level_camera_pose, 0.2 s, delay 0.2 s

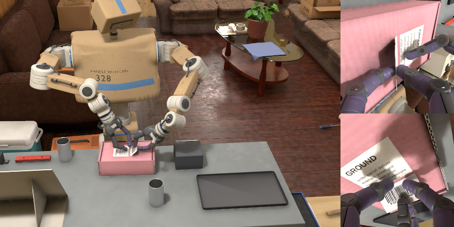R -188 1051 1450, 46 88 -7, 49 -18 85, 11, tips 0 -13 144, 0 15 147. L -144 1042 1438, -70 69 21, -70 -71 -3, 0, tips 0 6 146, 0 -8 146. Base. Camera 1142, 0 52 85, 100 0 0
R453763613546588493549482585011t500500500i500500500 L464760610430569521430429497000t500500500i500500500 B500500500

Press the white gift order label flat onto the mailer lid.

R453765613546589493549481585017t500495503 Lt500498499i500504498
